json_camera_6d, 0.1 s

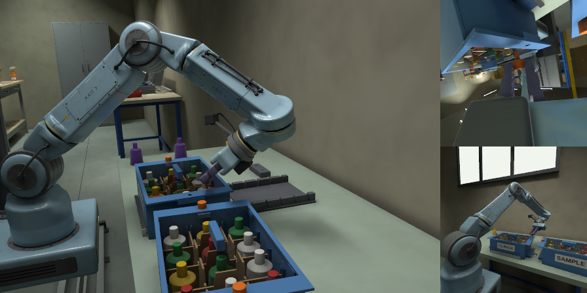R -25 64 822, -70 63 34, -28 19 -94, 16. Base. Camera 401, -4 -97 -25
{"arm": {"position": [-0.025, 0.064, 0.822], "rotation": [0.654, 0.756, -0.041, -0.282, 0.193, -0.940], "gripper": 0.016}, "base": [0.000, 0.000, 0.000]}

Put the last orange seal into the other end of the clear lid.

{"arm": {"position": [-0.028, 0.064, 0.821], "rotation": [0.599, 0.799, 0.060, -0.226, 0.240, -0.944], "gripper": 0.000}, "base": [0.000, 0.000, 0.000]}
